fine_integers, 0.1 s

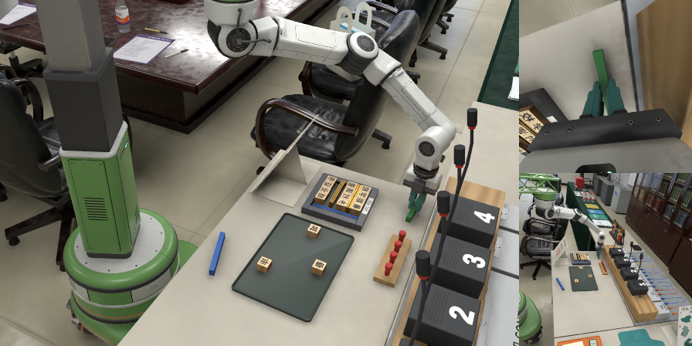R 886 -105 25, 0 1 -100, 87 -50 0, 13. Base. Camera 429 -1313 1042, -1 80 -61, 100 3 3
88562,-10546,2479,-27149,-15729,-49,1302,0,0,0

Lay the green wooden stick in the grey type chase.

88585,-10544,3932,-27148,-15736,-54,789,0,-3,-3
